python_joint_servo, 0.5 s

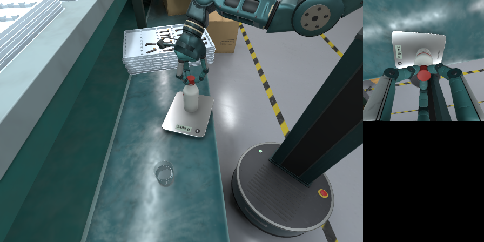R joints 71 33 64 38 -85 107, 310 -450 168, 0 0 -100, -100 -5 0, 22, tips 0 -18 151, 16 9 151, -19 11 151. Torso joints 790. Camera 691 -82 584, -42 -47 -77, -71 70 -4
arm.servo_j([1.232, 0.583, 1.118, 0.664, -1.487, 1.874])
arm.gripper.move(0.022)
arm.move_thumb(0.000, -0.018, 0.151)
arm.move_index(0.016, 0.009, 0.151)
arm.move_middle(-0.019, 0.011, 0.151)
torso.move(0.790)

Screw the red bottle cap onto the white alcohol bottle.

arm.servo_j([1.140, 0.432, 1.349, 0.216, -1.124, 2.809])
arm.gripper.move(0.008)
arm.move_thumb(0.000, 0.002, 0.140)
arm.move_index(-0.009, -0.005, 0.135)
arm.move_middle(0.008, -0.004, 0.135)
